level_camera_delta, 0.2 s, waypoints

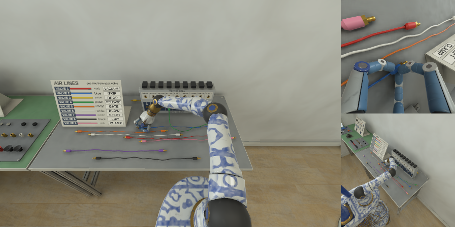R -197 736 540, -54 84 -10, -58 -28 76, 9, tips 0 -16 132, 7 4 129, -11 8 132. Base. Head 0 48. Camera 1595, 0 74 67, 100 0 0

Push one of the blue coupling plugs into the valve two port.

R499502500500500500491t500507496i495497498m508494494 B500500500 E500500
